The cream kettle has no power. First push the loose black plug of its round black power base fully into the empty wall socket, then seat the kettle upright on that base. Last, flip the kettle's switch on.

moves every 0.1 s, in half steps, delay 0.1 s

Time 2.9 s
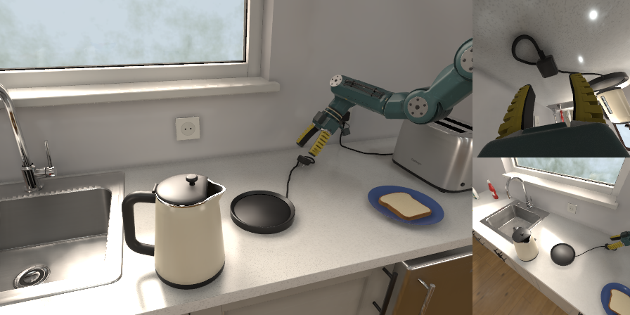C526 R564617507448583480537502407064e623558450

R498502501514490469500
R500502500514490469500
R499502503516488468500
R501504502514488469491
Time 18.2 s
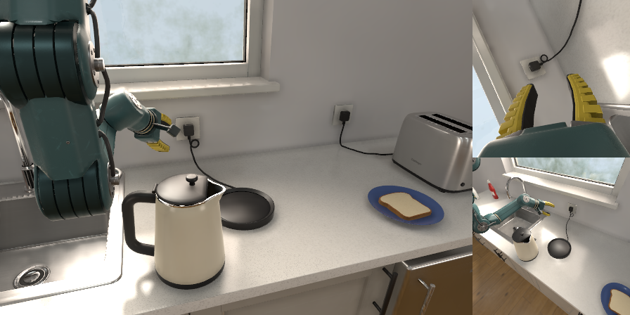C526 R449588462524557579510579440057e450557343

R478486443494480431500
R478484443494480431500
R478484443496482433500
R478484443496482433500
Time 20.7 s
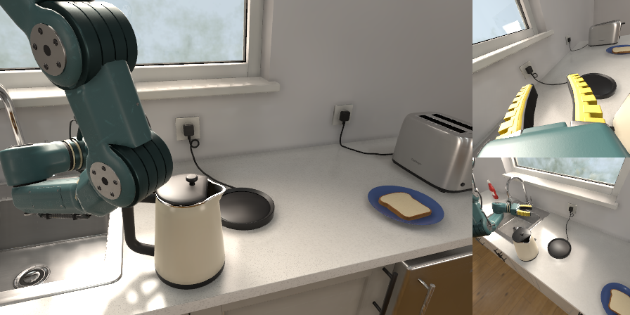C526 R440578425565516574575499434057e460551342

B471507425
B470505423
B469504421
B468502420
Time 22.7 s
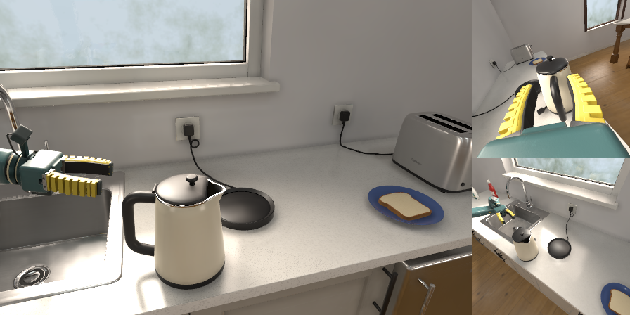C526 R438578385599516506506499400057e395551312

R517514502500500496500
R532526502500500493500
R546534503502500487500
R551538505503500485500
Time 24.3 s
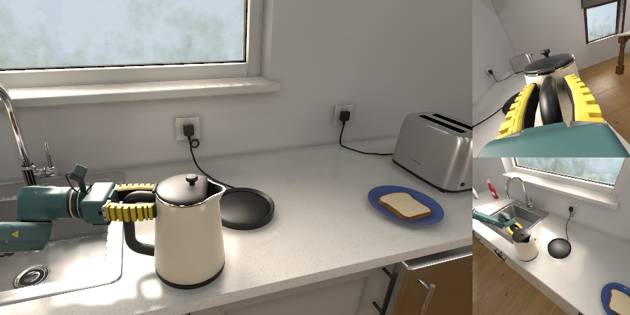C526 R461593387600500505505500400047e368559329

R500500500500500500460
R501500502500500500490
R503500501500500500474
R502500499
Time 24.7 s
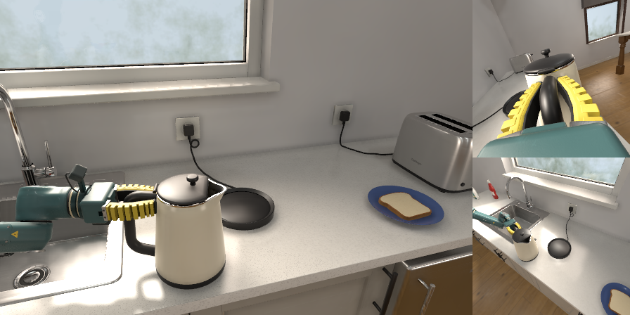C526 R461593387600500506506500400028e368559329

hold
hold
hold
hold
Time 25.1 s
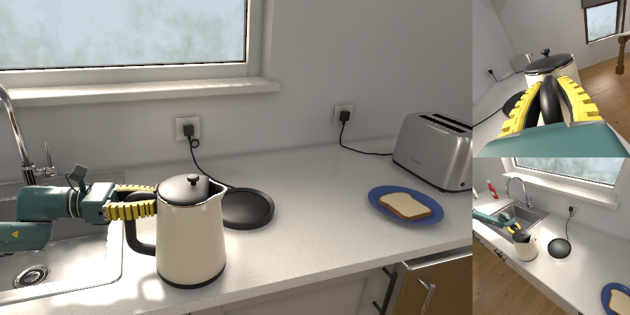C526 R461593387600500505505500400020e368559329

hold
R503494501
R501486502501500497500
R501472502500500493500
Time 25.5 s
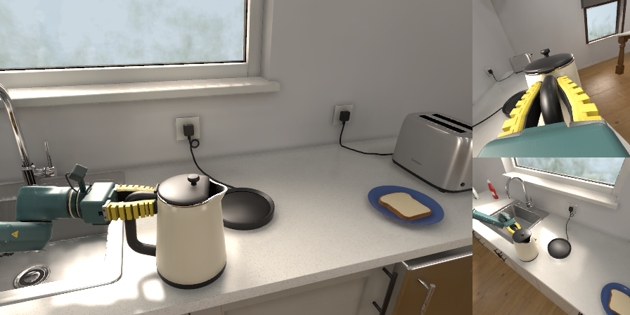C526 R461593387600501505505500400020e367559329

R501460502501500490500
R505456504502500487500
R509452511503498485500
R517456525502496487500
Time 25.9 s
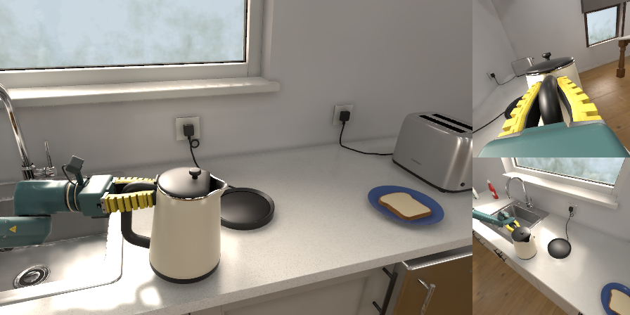C526 R461585387600494506506500400019e366558329

R527470538501492490500
R537482555501488490500
R545494564500486496500
R549498571499486498500
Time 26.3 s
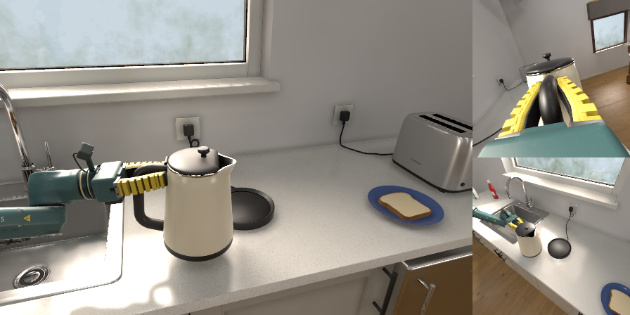C526 R468580397599489513513500401019e370561336

R550498573501484497500
R550498573501484497500
R550498573499484498500
R550496573500484500500
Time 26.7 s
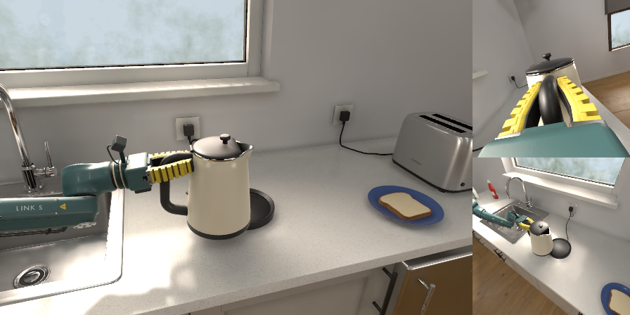C526 R479581412596489524524500403019e380564346

R549496571502484499500
R543498565501484497500
R537498555499488498500
R528496539500492500500
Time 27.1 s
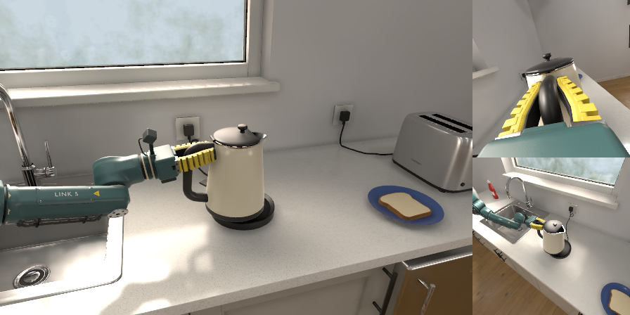C526 R488581427593488536536500407019e390564355

R517494525502494499500
R509494511
hold
hold
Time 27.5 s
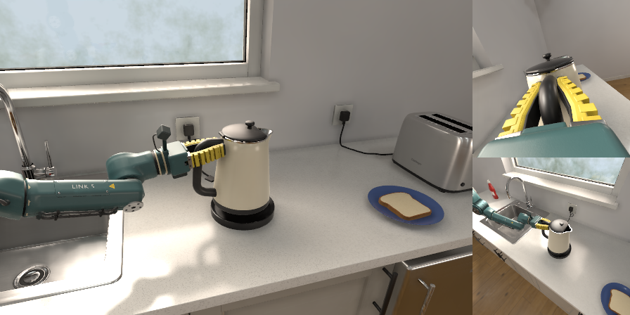C526 R492582432592490539539500408019e392564357

hold
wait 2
R502494503502500496500
hold
hold
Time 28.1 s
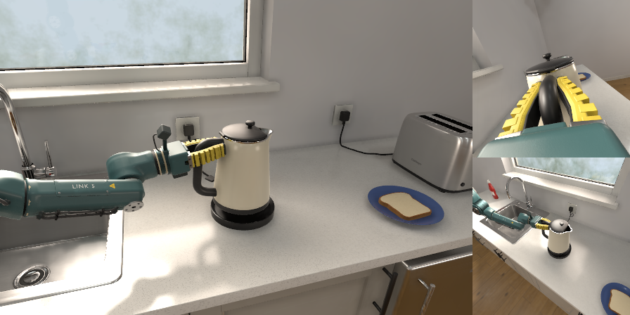C526 R492581432592489539539500408019e393564357

hold
R501502502
R501508502
R501518502
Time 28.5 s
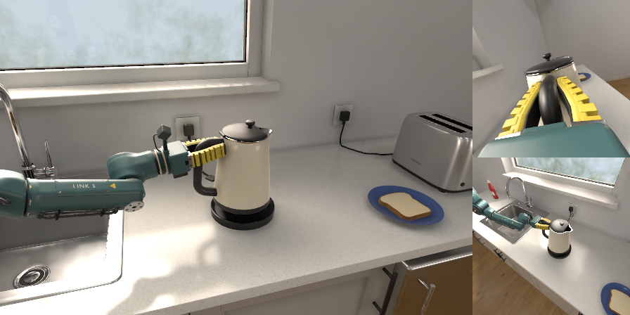C526 R492582432592489539539500408019e393564357

R500522500
R501518502
R501512502
R501510502
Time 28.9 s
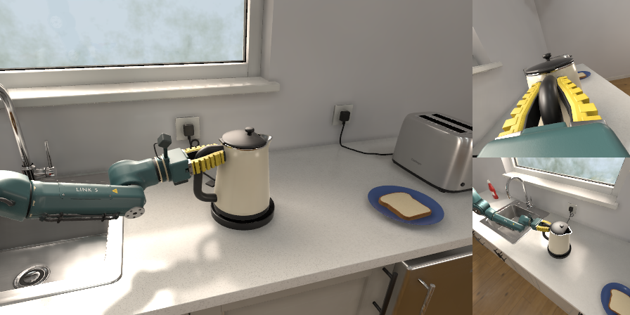C526 R492587432592489539539500408019e395564359

R503508501500500500538
hold
hold
hold
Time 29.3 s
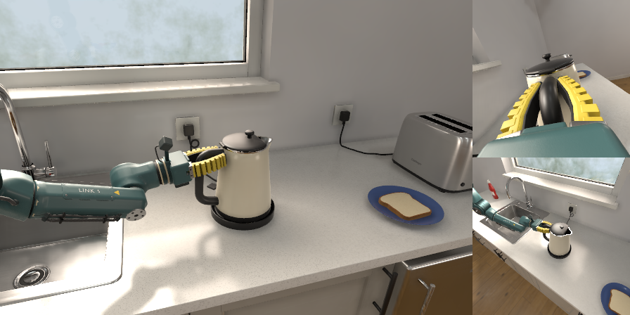C526 R492588432592488538539500408034e395564359

hold
hold
hold
hold
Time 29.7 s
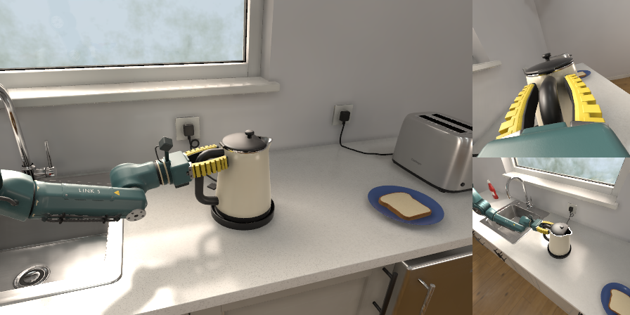C526 R492589432592489539539500408049e395564359

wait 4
R499502498
hold
R499502498
hold
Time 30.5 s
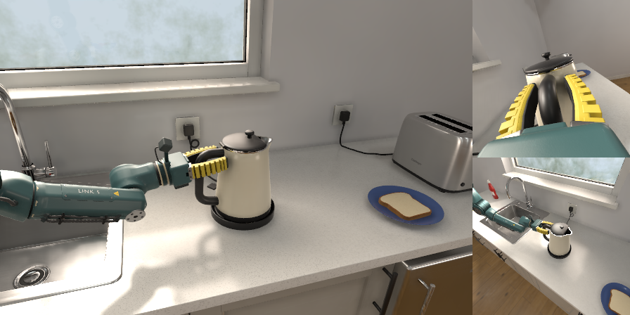C526 R492589432592489539539500408049e395564359

hold
R488500495
R475500489499500503500
R454500481497500506500
R439498475496500509500
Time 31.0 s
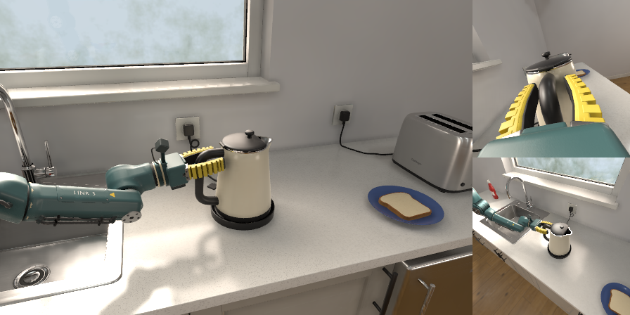C526 R488589430592491539539500408049e390564355

R428506475494500513500
R427506482494500513500
R438516501492500518500
R457526521490500522500
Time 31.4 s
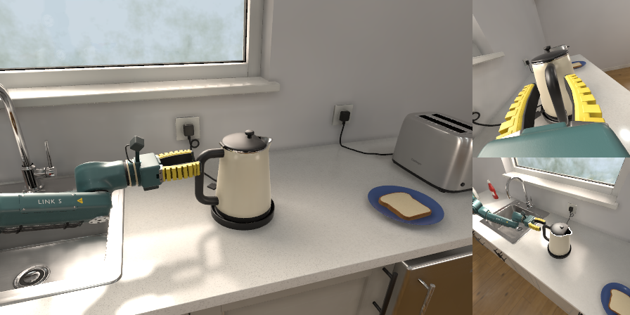C526 R472590426592503539539500408049e380563345

R473536541487500526500
R486544555488500530460
R502548559487500533460
R515548556486500531460
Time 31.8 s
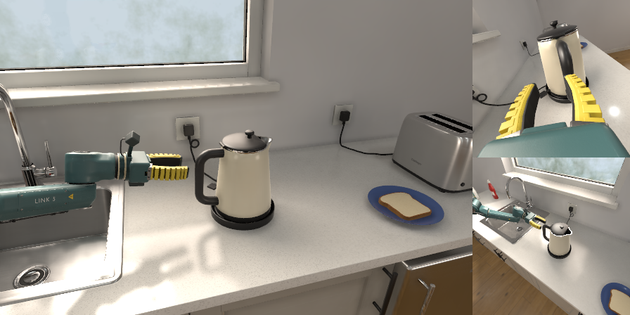C526 R467599436589525538539500408045e386563352

R529546553488500530461
R543544549488500530500
R551544547488500530500
R552544546488500530500
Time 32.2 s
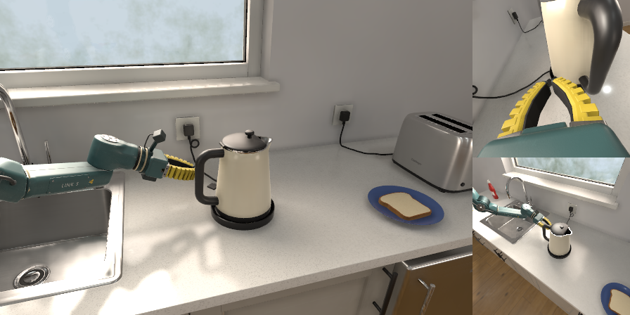C526 R475609447581548535539500408000e394559369

R547540540488500528500
R541532534490500522500
R528524523493500516500
R518514515496500509500
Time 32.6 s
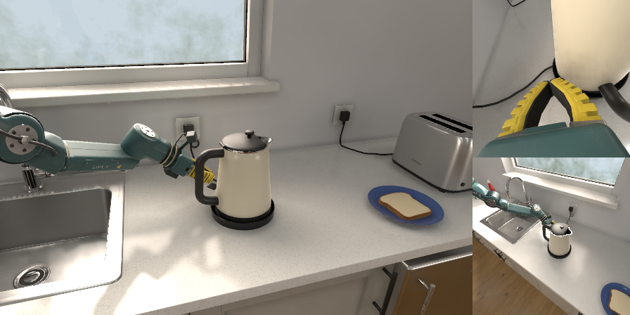C526 R485617456571564530539500408000e404552385

R506508506497500506500
hold
hold
hold
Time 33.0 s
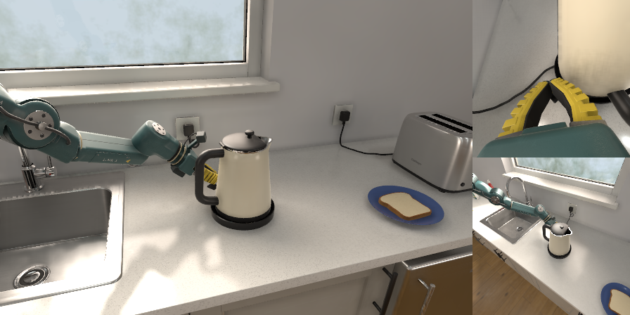C526 R486619457568567529539500408000e406550387

R499506503
R499514503502500499500
R499516503
R498516501
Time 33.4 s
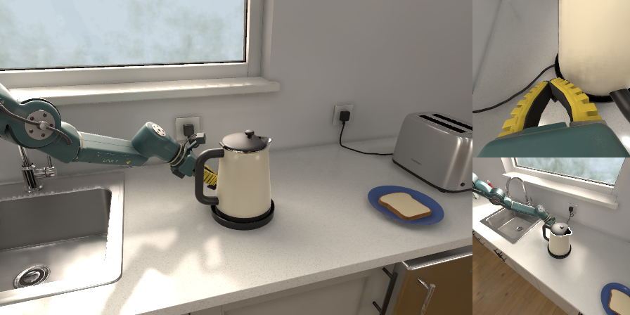C526 R486621457569567529539500408000e406551388

R501512502
R500512500
R500498500
R496482498
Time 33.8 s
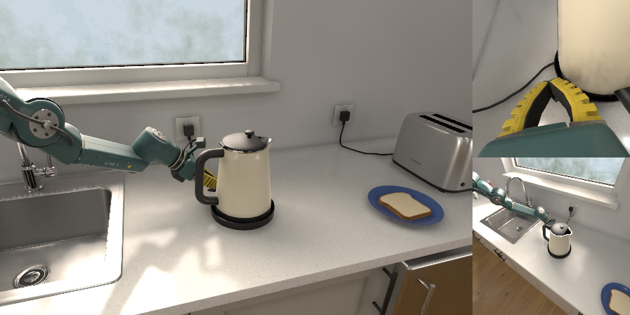C526 R486623458569567529539500408000e407550389

R483464494
R466452485500500500540
R447448478500500500540
R441448474500500500540
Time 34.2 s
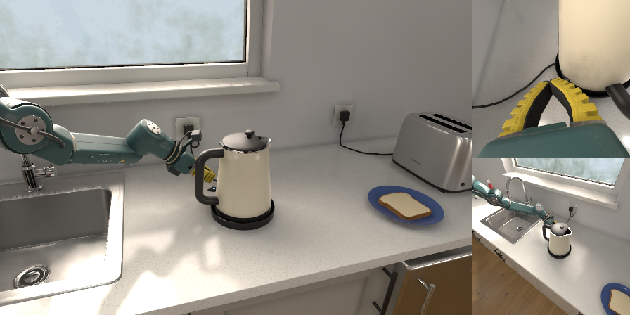C526 R481614455568567530540501408000e399553379

R451460480500502500540
R470474488499502498540
R485488495499500498540
R496496498498500501540
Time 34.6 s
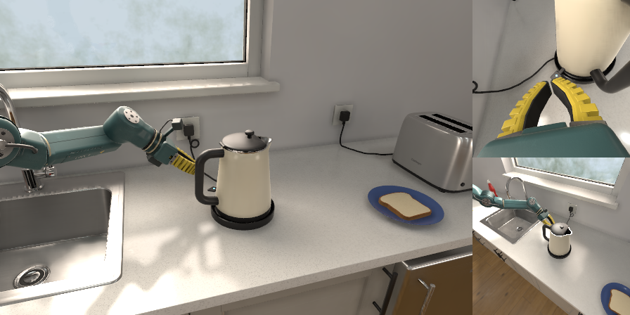C526 R471607451569566530539501408016e394554372

R500500500498500501534
hold
hold
hold
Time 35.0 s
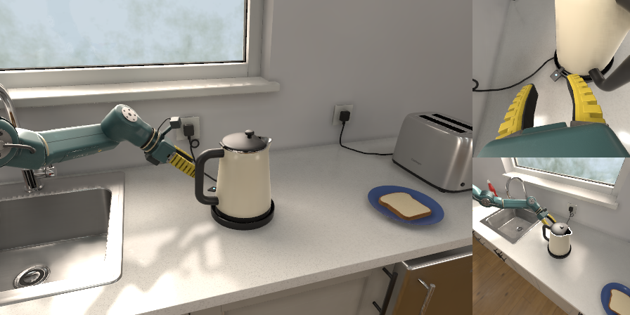C526 R471607451568567529540500408057e394554372

hold
hold
hold
hold
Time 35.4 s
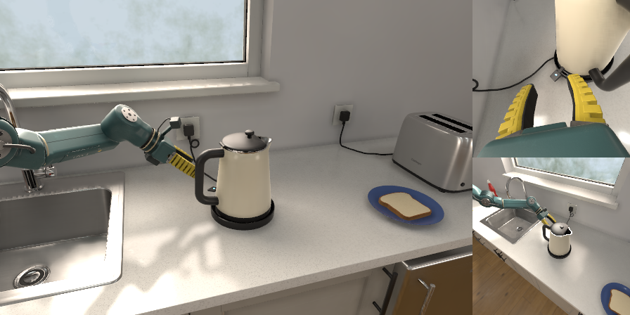C526 R471607451568567529540500408057e394554373

hold
hold
hold
hold
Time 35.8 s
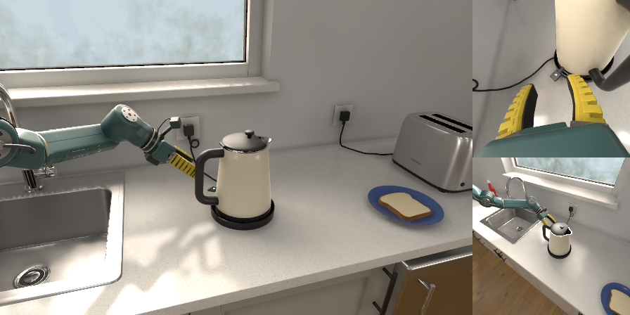C526 R471607451568567529540500408057e394554373

done
